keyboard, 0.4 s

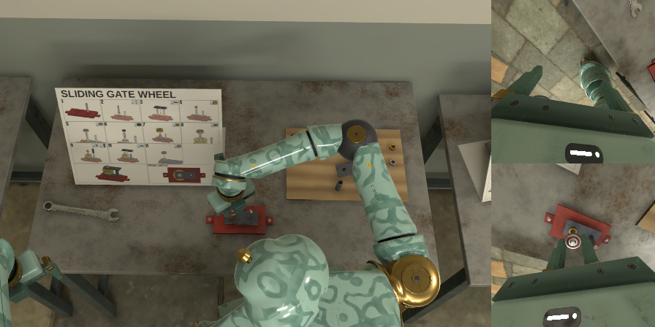R -39 1293 510, 0 100 0, 84 0 55, 28. L -441 1081 251, 0 100 0, 84 0 54, 110. Base. Camera 2222, 0 90 44, 100 0 0

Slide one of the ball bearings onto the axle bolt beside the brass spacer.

R> f10 w1 x28
